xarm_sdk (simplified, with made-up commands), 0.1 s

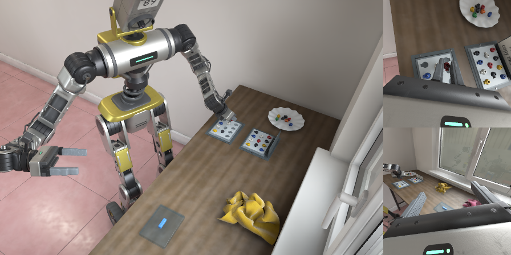R 355 -376 1095, 54 84 -7, 80 -48 35, 110. L 232 409 810, 3 68 -73, 100 -4 1, 16. Base. Camera 1053 -510 1821, -58 47 -67, 60 80 4
right.set_servo_cartesian([355.0, -376.2, 1094.7, 101.2, -68.8, 137.0])
right.set_gripper_position(850)
left.set_servo_cartesian([232.5, 409.2, 809.6, 179.4, -42.8, 88.2])
left.set_gripper_position(123)
base.move(0.0, 0.0, 0.0)

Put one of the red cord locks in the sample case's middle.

right.set_servo_cartesian([355.0, -376.0, 1094.5, 101.1, -68.8, 137.1])
left.set_servo_cartesian([225.7, 382.9, 795.1, 180.1, -42.6, 91.4])
left.set_gripper_position(85)
base.move(-0.3, 0.1, 0.0)
